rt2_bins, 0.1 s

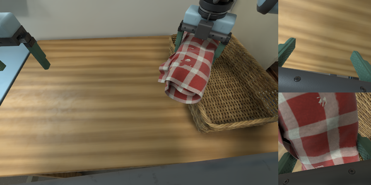R 521 -215 157, -1 0 -100, -58 -82 1, 100. L 500 269 182, 0 -1 -100, -8 -100 1, 110. Base. Camera 204 -8 440, 56 -6 -83, -11 -99 0

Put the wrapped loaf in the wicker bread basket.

0 126 108 128 128 128 154 30 128 128 128 128 128 128 0 128 128 128
